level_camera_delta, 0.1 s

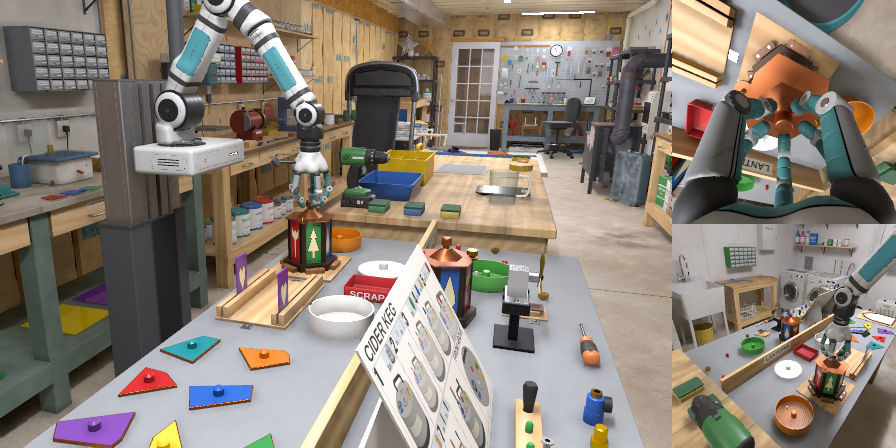R -74 353 1574, -1 100 1, 71 0 71, 38, tips 0 -27 146, 26 -8 146, 16 22 146, -15 22 146, -25 -8 146. Base. Camera 554, 0 26 97, 100 -1 0

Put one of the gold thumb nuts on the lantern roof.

R501487500500502500501t500499500i500500500m500501500r500500500l500500500 B500500500
